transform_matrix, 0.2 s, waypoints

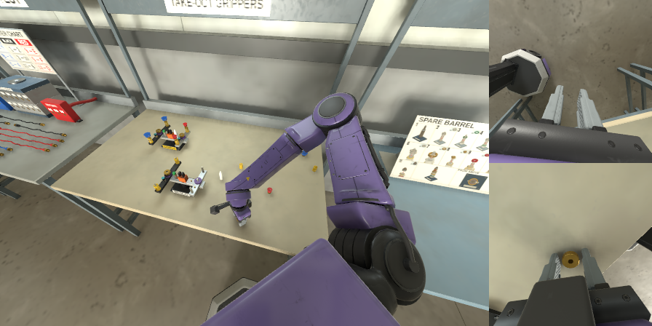R 370 -160 15, 0 0 -100, -100 0 0, 39. L 350 429 221, 0 0 -100, 96 27 0, 26. Base. Head -30 48. Camera 118 -39 669, 58 -33 -75, -50 -87 0
right matrix: -0.001 -1.000 0.002 0.370 -1.000 0.001 -0.001 -0.160 0.001 -0.002 -1.000 0.015; gripper: 0.039
left matrix: -0.273 0.962 -0.002 0.350 0.962 0.273 0.003 0.429 0.004 -0.001 -1.000 0.221; gripper: 0.026
base: 0.000 0.000 0.000
head: -0.522 0.844

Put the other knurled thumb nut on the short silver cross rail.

right matrix: 0.000 -1.000 0.001 0.370 -1.000 0.000 -0.001 -0.160 0.001 -0.001 -1.000 0.015; gripper: 0.000
